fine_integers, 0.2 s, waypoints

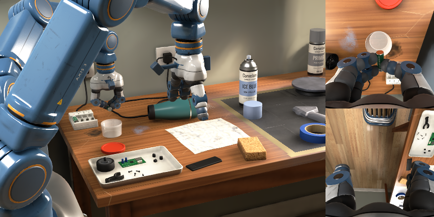R 447 19 295, 0 0 -100, 0 100 0, 115, tips 0 -72 116, 15 70 117, -15 70 117. L 397 607 101, 0 0 -100, -100 -2 0, 4, tips 0 13 106, 15 -13 109, -15 -13 110. Camera 5 -1050 712, 31 88 -35, 94 -34 -3
44707,1938,29478,-2,-31406,5,11460,0,-7163,11576,1531,7044,11744,-1531,7044,11744,39715,60701,10064,22394,-22010,-84,364,0,1323,10647,1455,-1317,10942,-1537,-1284,11017

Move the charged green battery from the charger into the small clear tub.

44686,1948,29516,3,-31410,3,11460,0,-7162,11576,1531,7043,11744,-1531,7043,11744,39538,59324,7762,22402,-22019,-83,0,0,-91,9309,1407,114,9677,-1440,-5,9992
